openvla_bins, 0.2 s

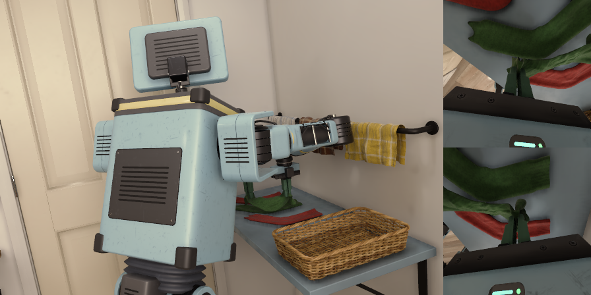R 270 189 1461, 12 98 15, 94 -16 31, 5. L 118 201 1493, 13 98 18, 79 1 -61, 5. Base. Camera 1352, -13 -98 -17

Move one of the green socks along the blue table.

123 132 142 128 128 128 16 122 133 142 128 128 128 16 128 128 128
